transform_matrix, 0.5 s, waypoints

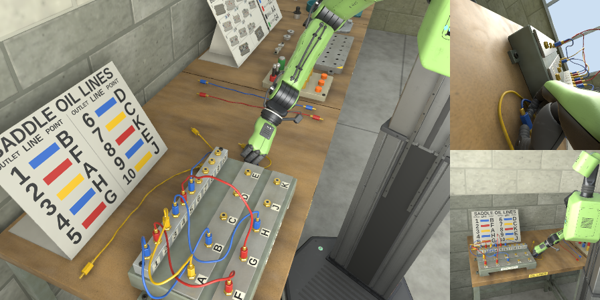R 261 -366 -1, 30 -39 -87, 81 59 1, 3, tips 18 34 105, 18 59 107, 7 44 67, -10 41 60. Base. Camera 855 127 706, -54 -53 -65, -72 70 3
matrix: -0.509 0.806 0.301 0.261 0.703 0.591 -0.395 -0.366 -0.496 0.010 -0.868 -0.001; gripper: 0.003; thumb: 0.018 0.034 0.105; index: 0.018 0.059 0.107; middle: 0.007 0.044 0.067; ring: -0.010 0.041 0.060
base: 0.000 0.000 0.000

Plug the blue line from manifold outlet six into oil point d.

matrix: -0.563 0.536 0.629 0.262 0.361 0.844 -0.396 -0.366 -0.743 0.004 -0.669 -0.001; gripper: 0.000; thumb: 0.017 0.035 0.106; index: 0.018 0.056 0.107
